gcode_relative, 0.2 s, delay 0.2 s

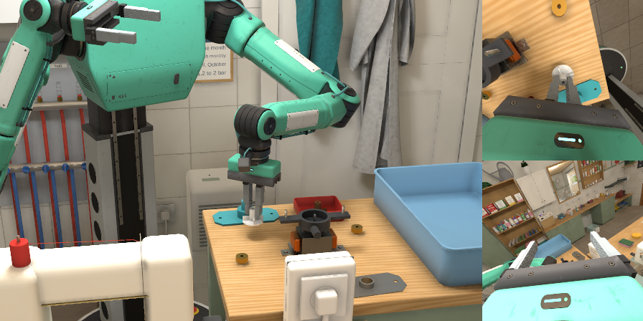R 500 -168 504, 73 69 -7, 67 -72 -17, 110. L 522 71 69, 0 -1 -100, -84 -55 1, 14. Base. Camera 1683 -672 733, -79 48 -37, 52 85 0

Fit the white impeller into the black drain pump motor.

T2 G91 G1 X37.0 Y21.6 Z18.7 A0.4 B-0.2 C0.9 S0.3
